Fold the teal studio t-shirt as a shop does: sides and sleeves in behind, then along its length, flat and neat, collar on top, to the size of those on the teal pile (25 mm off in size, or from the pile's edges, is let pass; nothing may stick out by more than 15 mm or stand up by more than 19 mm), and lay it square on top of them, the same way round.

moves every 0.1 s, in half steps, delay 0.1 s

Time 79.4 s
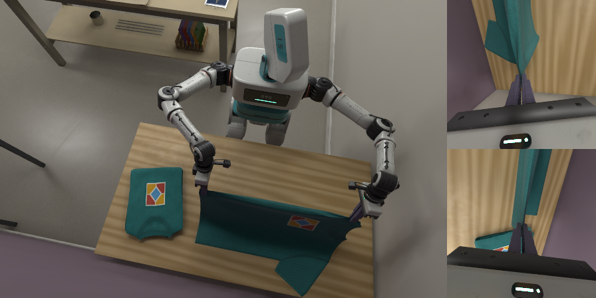C566 R477785323494594467483467407004e442734408 L631785293493594466517534592005e662751380

hold
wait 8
R500502504 L500502504
R500506509 L502506510
R503510514 L503510514
R502512516 L504512515
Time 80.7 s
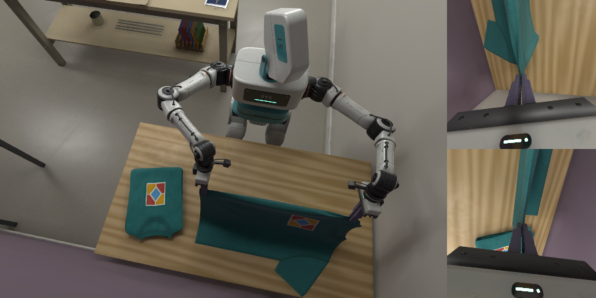C566 R477786324494594467483466407004e441734408 L631786294493594466517534592005e663752381

R504514517 L504514517
R503514519 L505514519
R504516521 L504516521
R503518523 L505518524
R504518526 L506520527
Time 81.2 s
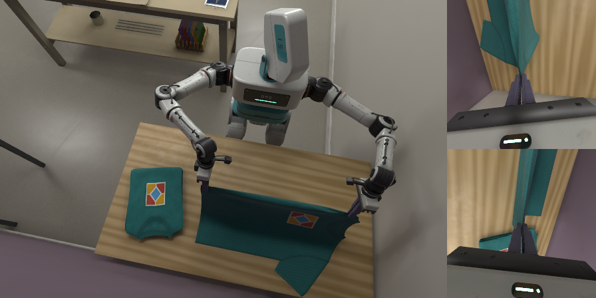C566 R479790329494594467483466407004e438736411 L633790299493594466517535592005e668754385

R505520528 L506520527
R504522530 L505520528502500501500
R504522530e487502516 L506522531
R505524533e487500516 L507524534
R506524535503500499500 L509526534
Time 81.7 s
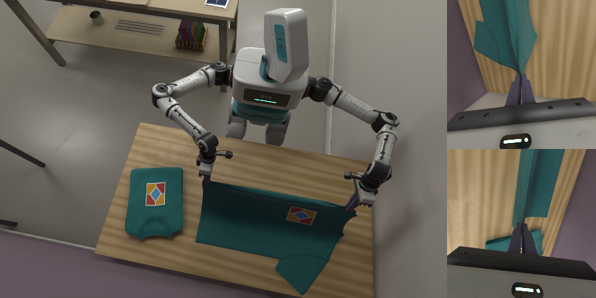C566 R480795336493594467483466407004e434737415 L634795306493594467517534592005e673757391

R506526535 L506528535503500499500
R507530534 L506530535
R507532534502500501500 L507530534
R506534535 L509532534503500499500
R506534535503500499500 L508536536
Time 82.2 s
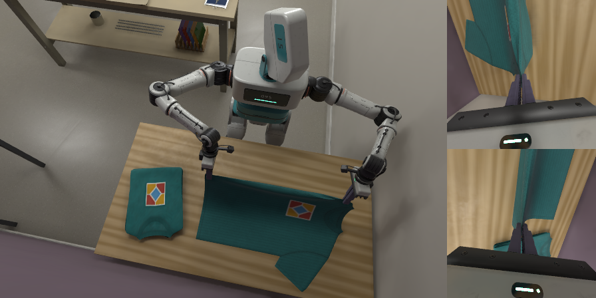C566 R482803345494595468483468407004e431740418 L636803316494594468517533593005e679759400

R505536535504500500500 L507536534502500501500
R505538535 L507536534504500500500
R507538534503500499500 L507538534
R505538533 L505540533503500499500
R505540535503500499500e494508508 L507538534
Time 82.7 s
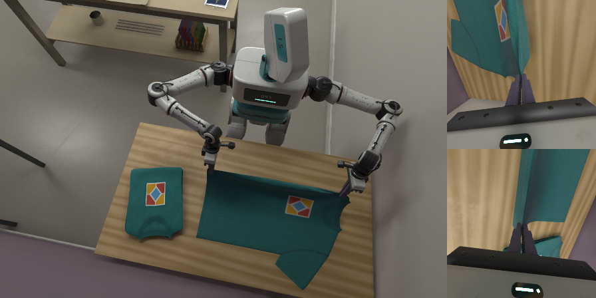C566 R484814356494595471482470406004e428744421 L638814326494595471518530594005e683760408

R507538534 L507538534503500499500
R507536534503500499500 L507536534
R505536535504502500500 L506536535504500500500
R506534535506500501500 L508534536506500501500
R508532536507500499500 L508534536507500499500
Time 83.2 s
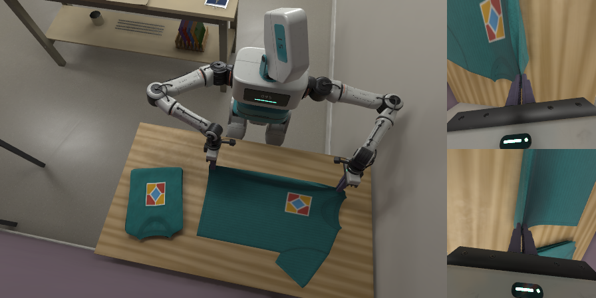C566 R485824365495596473482473405004e426748423 L639824336495596473518528594005e686760416

R506532535507500499500 L506532535507500499500
R505532533507500499500 L507530534507500499500
R505530533507500499500 L508528532507500499500
R507528534507500499500 L505528533505500498500
R505524533 L505526533505500498500
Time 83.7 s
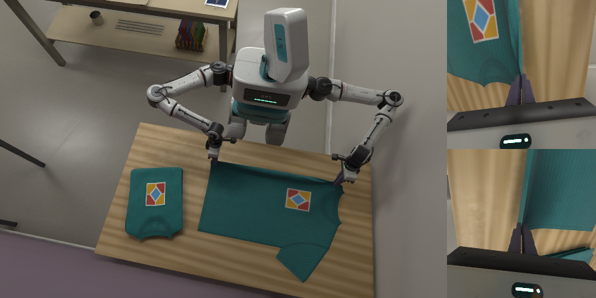C566 R487833375496598480482480404004e425751423 L641833345495598479518521596005e687759421

R506522531504500500500 L506522531507500499500
R506520531507500499500 L507520529507500499500
R505518528507500499500 L507518529507500499500
R505516528507500499500e500502500 L505516528507500499500
R504514526507500499500e503500497 L504514526505500498500
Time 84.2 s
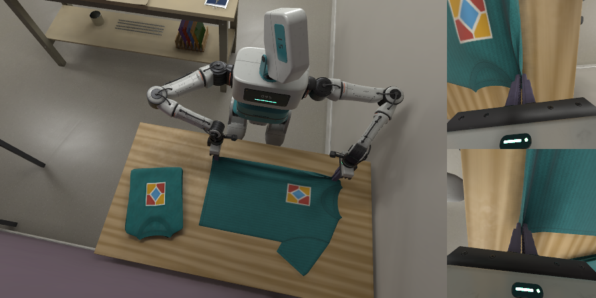C566 R489839383497599485482484403004e425755424 L643839353497599484518516597005e687758425

R506512522506500501500 L505512524505500498500
R506510522504500500500 L504510521504500500500
R505508519504500500500 L502510520504500500500
R502508516505500498500 L503508519504500500500
R503508514 L503506512504500500500
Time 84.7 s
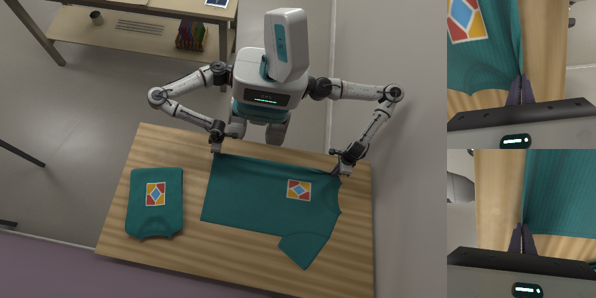C566 R491843390498599490482490402004e425755423 L644843360498599489519511598005e688757427

L501504507
hold
L500500500501500498500
hold
hold
